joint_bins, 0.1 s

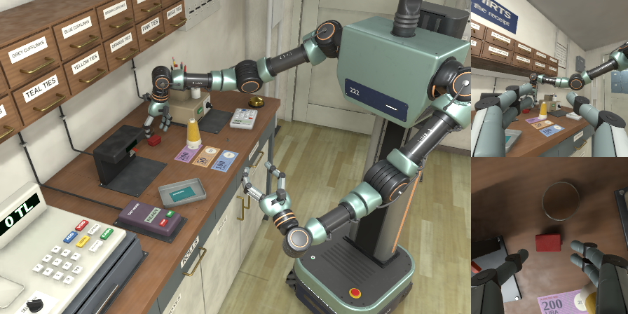R joints 44 40 48 -158 87 -43, 577 -637 844, 14 -17 -97, -95 -29 -9, 65, tips 0 -42 145, 12 41 147, -12 41 147. L joints 33 -10 46 105 -97 -6, 534 -74 973, -17 -90 41, -98 20 3, 53, tips 0 35 146, 12 -34 146, -12 -34 146. Torso joints 658. Camera 1136 605 1688, -49 -64 -59, -79 61 -1

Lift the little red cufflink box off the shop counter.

128 128 128 128 128 128 132 128 128 128 128 128 128 128 128 128 128 128 128 128 128 128 108 128 128 128 128 128 128 128 128 128 128
